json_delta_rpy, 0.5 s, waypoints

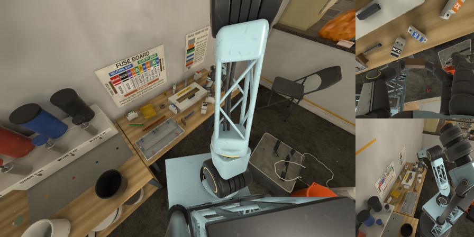R 584 -165 159, -20 -4 -98, 12 -99 2, 44, tips 0 -35 175, 30 98 175, 0 32 177, -30 98 175. Camera 10 193 757, 55 -8 -83, -15 -99 0

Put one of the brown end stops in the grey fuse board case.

{"arm": {"position": {"x": -76.8, "y": 164.0, "z": 0.4}, "rotation": {"roll": 0.3, "pitch": 0.7, "yaw": -33.0}, "grip": 0.19, "thumb": {"thumb_x": 0.0, "thumb_y": 37.6, "thumb_z": -15.8}, "index": {"index_x": 0.0, "index_y": -0.1, "index_z": 0.0}, "middle": {"middle_x": 0.0, "middle_y": -56.3, "middle_z": -30.0}, "ring": {"ring_x": 0.0, "ring_y": -0.1, "ring_z": 0.0}}}
